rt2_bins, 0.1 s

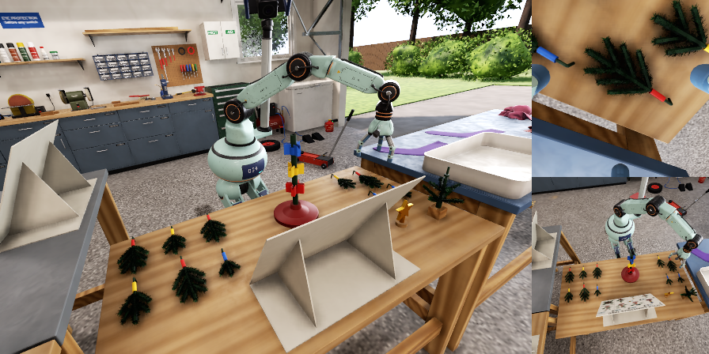R 548 272 153, -9 0 -100, -97 22 8, 120, tips 0 -68 147, 59 34 147, -59 34 147. Base. Camera 1013 -662 537, -72 54 -43, 63 77 -8

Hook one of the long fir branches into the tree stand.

0 127 130 114 128 128 124 39 128 128 128 128 128 128 128 128 128 128 128 128
